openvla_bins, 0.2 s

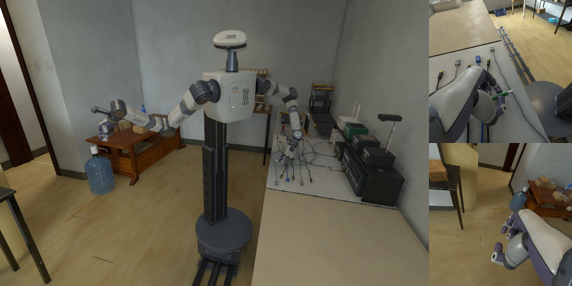R -602 -13 1153, -24 96 15, -69 -28 67, 11, tips 17 28 106, 17 66 108, 7 43 74, -10 40 66, -21 39 59. L 443 134 1465, -46 78 43, 21 -38 90, 0, tips 18 -37 106, 19 -55 109, 7 -45 62, -10 -42 56, -22 -41 50. Base. Camera 719, -1 -92 -39

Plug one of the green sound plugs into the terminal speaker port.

128 128 128 128 128 128 31 128 128 128 128 128 128 128 128 128 128 128 128 128 128 128 135 128 124 128 109 119 1 128 128 128 128 128 128 128 128 128 128 128 128 128 128 128 128 128 128
